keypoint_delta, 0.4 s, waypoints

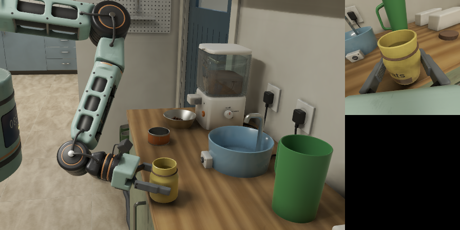R 8 423 686, 98 17 -12, -12 0 -99, 67. Camera 472, 1 35 94, 100 -4 0

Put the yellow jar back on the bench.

R500511499502500512499500487
